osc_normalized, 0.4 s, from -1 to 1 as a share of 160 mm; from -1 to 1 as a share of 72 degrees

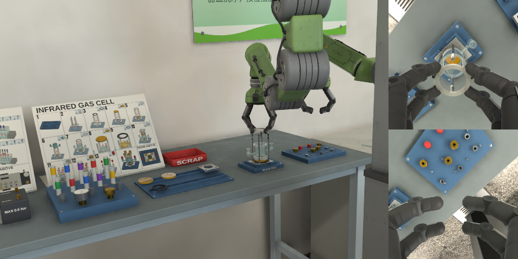R 421 -173 180, 0 0 -100, -70 -71 0, 22, tips 19 -19 131, 18 19 131, -18 19 131, -18 -19 131. L 485 30 142, 0 0 -100, 71 70 0, 30, tips 19 22 146, 18 -24 146, -18 -24 146, -18 23 146. Base. Camera -702 881 467, 87 -44 -21, -46 -89 -5

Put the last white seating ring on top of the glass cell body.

[0.000, 0.000, 0.000, 0.000, 0.000, 0.000, 0.66, 0.000, 0.000, 0.000, 0.000, 0.000, 0.000, 0.000, 0.000, 0.000, 0.000, 0.000, 0.000, -0.003, -0.004, -0.159, 0.000, -0.008, 0.000, 0.76, 0.000, 0.000, 0.000, 0.000, 0.000, 0.000, 0.000, 0.000, 0.000, 0.000, 0.000, 0.000, 0.000, 0.000, 0.000]
